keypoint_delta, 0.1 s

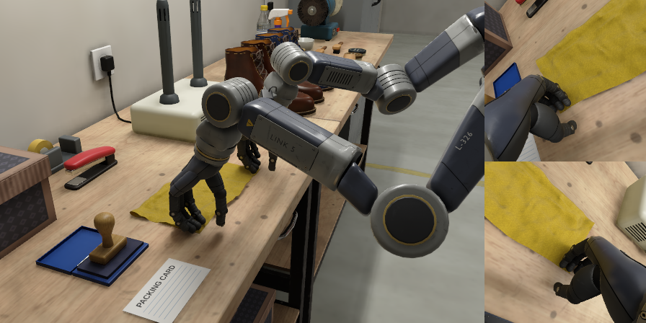R 43 446 907, 25 96 -11, -89 28 36, 27, tips 15 25 125, 21 67 125, 4 68 125, -13 69 122, -28 71 109. L -60 446 691, 26 96 -10, 89 -28 -37, 27, tips 15 -26 124, 21 -67 125, 4 -68 125, -13 -69 122, -28 -70 110. Camera 466, 0 43 90, 100 0 0

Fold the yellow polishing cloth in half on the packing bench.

R499501501503498498496501501t500500499i500502501m500500500r500500500l500500500 L498500501504499498496501502t500500500i500497501m500500500r500500500l500500500
